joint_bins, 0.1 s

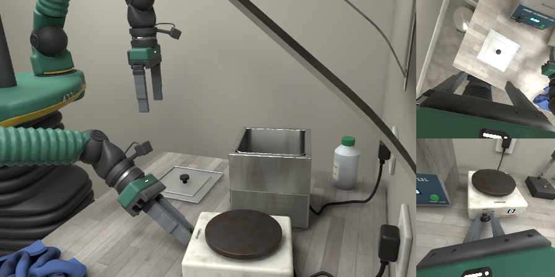R joints 70 101 65 115 13 -61 -112, 607 -319 37, 76 -20 -62, -2 -96 29, 25. L joints -25 26 3 101 -2 53 28, 451 -1 222, 0 0 -100, 0 -100 0, 110. Torso joints 738. Camera 769 -898 459, -17 92 -35, 98 17 -5

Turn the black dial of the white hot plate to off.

121 128 125 127 123 115 125 1 128 128 128 128 128 129 128 255 127
